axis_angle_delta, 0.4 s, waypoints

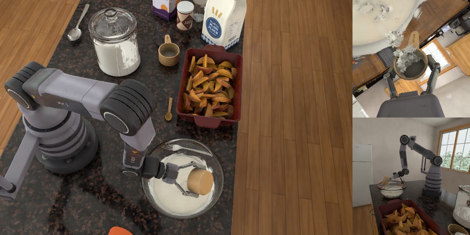R 459 -102 140, 92 5 -39, 12 91 39, 67. Camera 425 -421 973, -6 53 -85, 99 16 3

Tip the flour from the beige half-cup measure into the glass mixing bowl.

position: 0.1 0.0 0.6; rotation: -0.22 -0.98 -0.01 17.3; gripper: 5.7
